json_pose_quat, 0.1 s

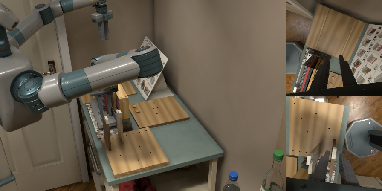R 403 -165 241, 0 0 -100, -94 35 0, 26. L 753 365 373, 0 0 -100, 99 16 0, 26. Base. Camera -294 -1380 1146, 52 69 -51, 78 -62 -4
{"right": {"position": [0.403, -0.165, 0.241], "rotation": [0.000, 0.571, -0.821, 0.000], "gripper": 0.026}, "left": {"position": [0.753, 0.365, 0.373], "rotation": [0.000, -0.650, -0.760, 0.001], "gripper": 0.026}, "base": [0.000, 0.000, 0.000]}

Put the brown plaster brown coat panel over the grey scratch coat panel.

{"right": {"position": [0.402, -0.164, 0.237]}, "left": {"position": [0.752, 0.365, 0.373], "rotation": [0.000, -0.650, -0.760, 0.000]}}
